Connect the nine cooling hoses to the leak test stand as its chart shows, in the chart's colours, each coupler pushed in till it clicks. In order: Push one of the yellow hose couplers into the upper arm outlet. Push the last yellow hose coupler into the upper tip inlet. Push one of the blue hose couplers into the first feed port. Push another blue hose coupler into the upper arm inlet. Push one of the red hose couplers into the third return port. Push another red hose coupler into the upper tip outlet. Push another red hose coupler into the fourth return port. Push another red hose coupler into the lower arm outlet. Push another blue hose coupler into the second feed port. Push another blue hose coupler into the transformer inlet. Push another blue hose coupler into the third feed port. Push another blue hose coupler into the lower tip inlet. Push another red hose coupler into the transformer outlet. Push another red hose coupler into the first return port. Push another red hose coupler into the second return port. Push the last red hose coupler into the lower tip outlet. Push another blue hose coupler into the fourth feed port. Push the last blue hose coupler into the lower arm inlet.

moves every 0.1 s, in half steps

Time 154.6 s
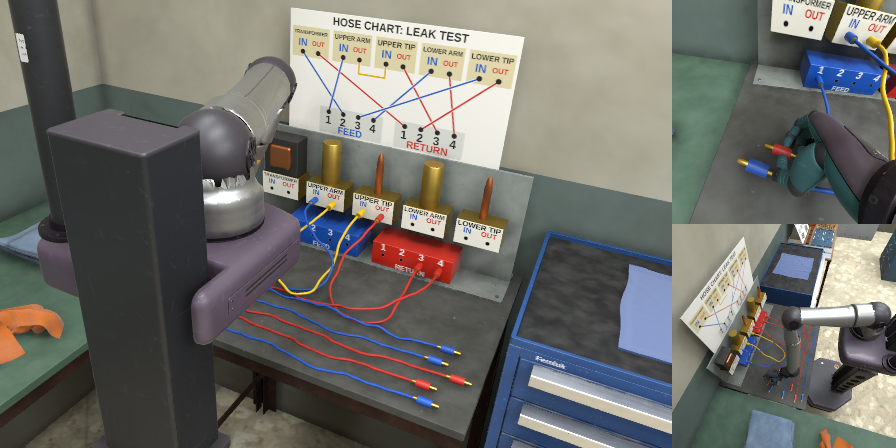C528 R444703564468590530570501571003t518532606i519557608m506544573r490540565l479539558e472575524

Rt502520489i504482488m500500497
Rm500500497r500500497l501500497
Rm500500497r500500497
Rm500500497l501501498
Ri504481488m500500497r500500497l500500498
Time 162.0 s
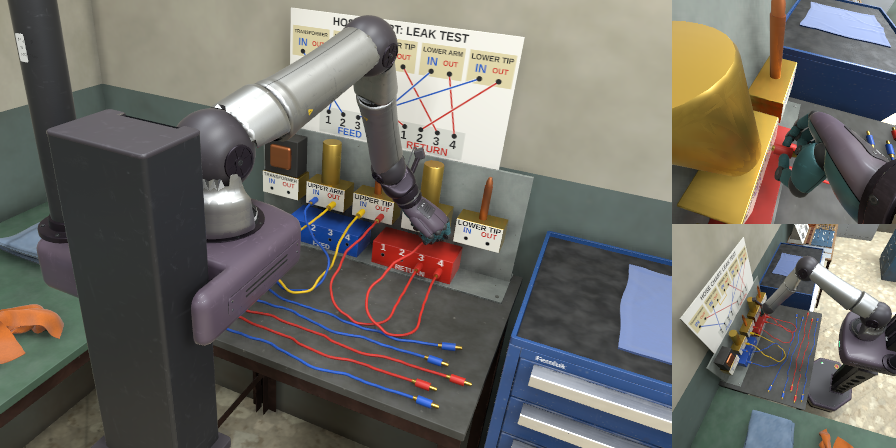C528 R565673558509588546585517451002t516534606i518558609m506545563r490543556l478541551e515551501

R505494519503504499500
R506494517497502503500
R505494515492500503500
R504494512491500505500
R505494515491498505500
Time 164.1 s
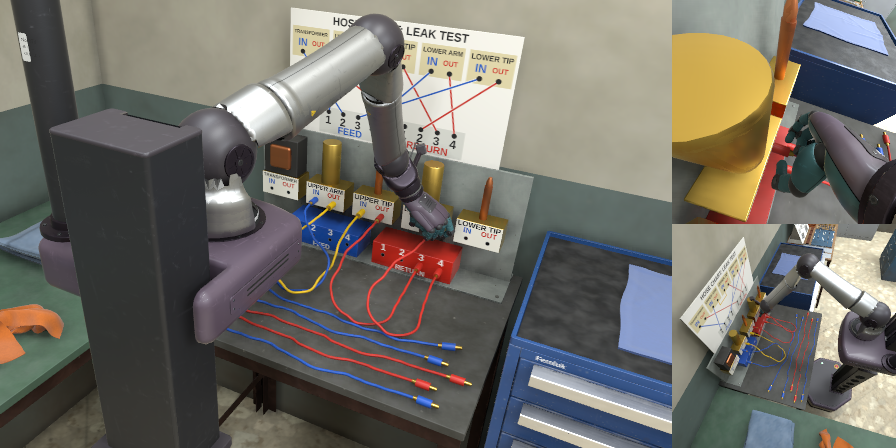C528 R564670558504591540586517452016t516525607i517570607m506543570r490540560l478540554e517549498

R415432454503474497500m500501504r500500502l500500503
R374444465504460495500t501501500r500500502l500501503
R345464480504450495500r500500502l500500502
R326484494504442495500m500500501r500500502
R319496502504440495500r500500502e453468511
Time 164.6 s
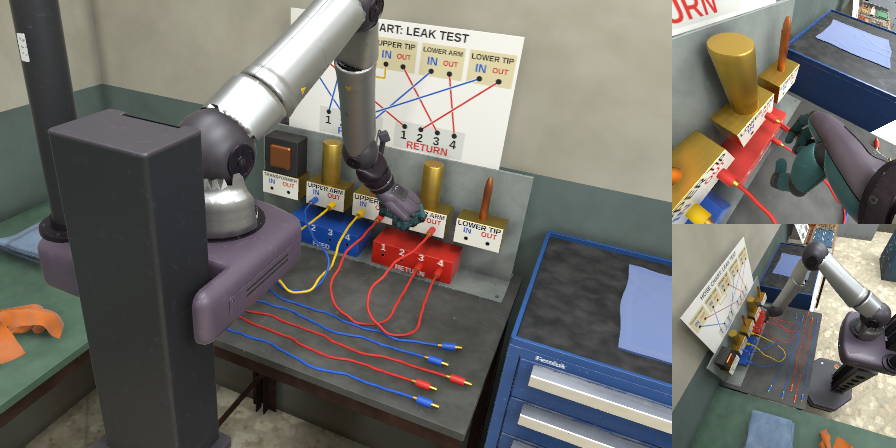C528 R541661553497590543596515476015t517526606i517568607m506544574r490541564l478539559e506532497

R317500505505438493500r500500502e466482510
R317500507505438493500r500500502e473492513
R316498509507438494500
R315496511507438494500
R313498510507438494500
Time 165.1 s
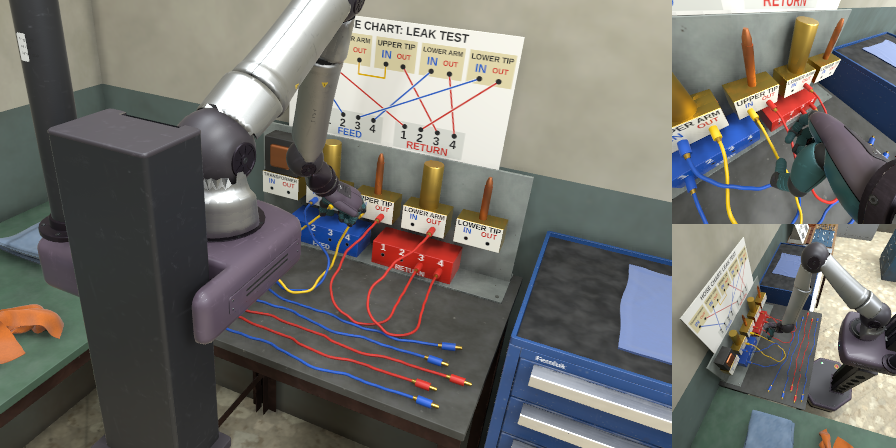C528 R505661555484590541598510517014t517526606i517568607m506544574r490540566l478539559e499530500

R313498510507436494500
R316498509507436494500
R316498509507438494500
R316498509505438493500
R318502510505438493500
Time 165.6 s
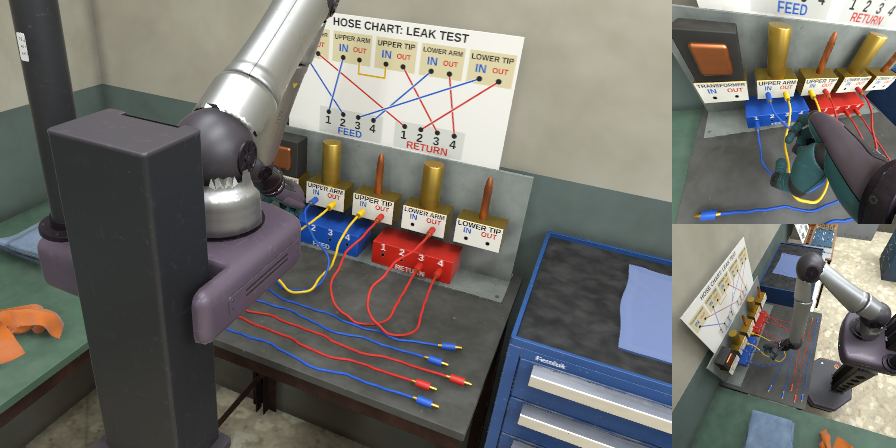C528 R469661557472589535583505556014t517526606i517568607m506544574r490540566l478539559e488532507

R322518509505440493500
R336542508504444495500e440562547
R377584505503458497500
R422622501503474499500
R462636498503486499500
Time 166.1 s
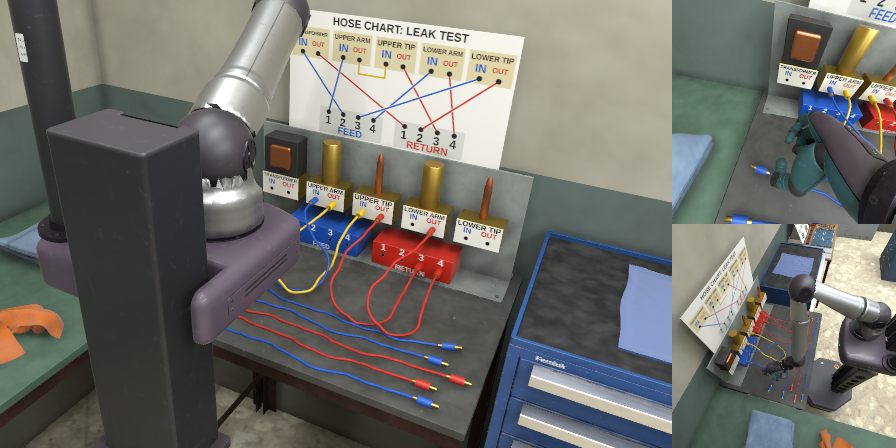C528 R440671560465590526560501580015t517526606i517568607m506544574r490540566l478539559e477545517

R486630497
R497604497502498501500
R501576496
R501546496
hold
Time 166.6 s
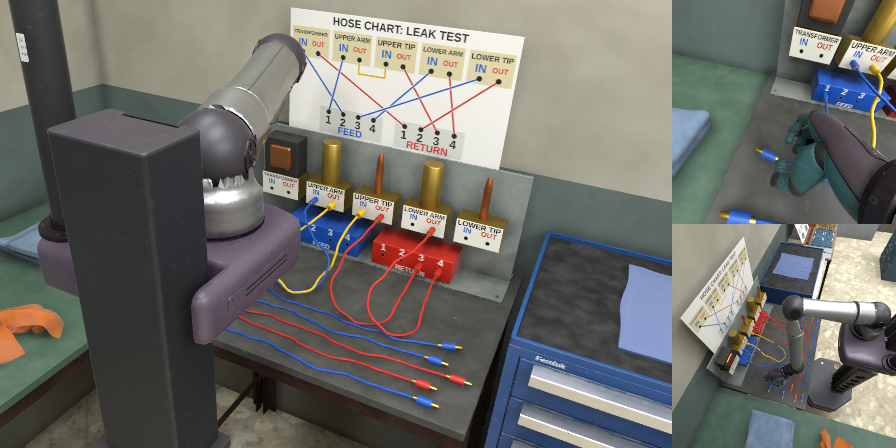C528 R438691560464590525558500582015t517526606i517568607m506544574r490540566l478539559e476565522

hold
hold
hold
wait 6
R496512505500502500500
R489526511500506500500
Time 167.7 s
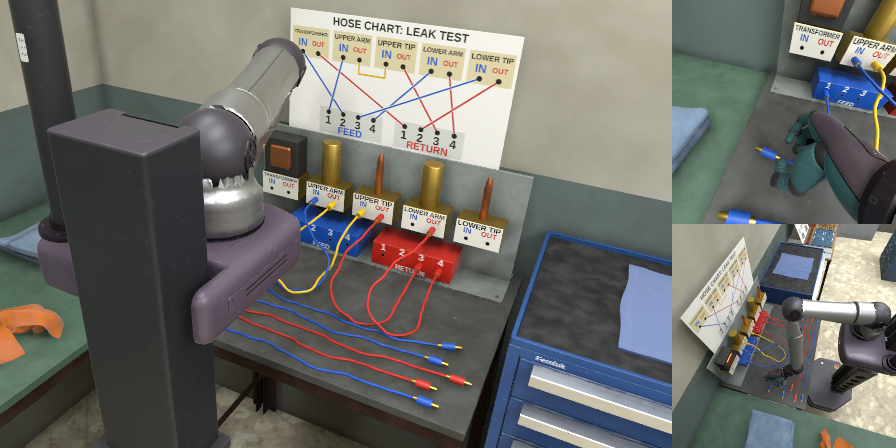C528 R438692560464590526558500581015t517526606i517568607m506544574r490540566l478539559e476566522

R485542516500508500500
R483552517500510500500
R486550514
R491540507
R497526503
